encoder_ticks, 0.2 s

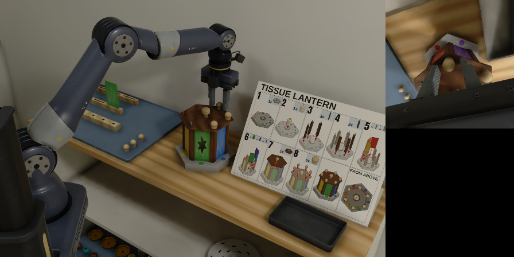R joints 59 50 45 0 85 -23, 366 -511 171, 0 -1 -100, -59 -81 1, 38. Torso joints 422. Base. Camera -862 -384 842, 85 -3 -53, -3 -100 1
2719,2619,2555,2045,3012,1790,38,422,0,0,2048

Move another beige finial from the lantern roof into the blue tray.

2719,2621,2561,2045,3003,1788,38,422,0,0,2048
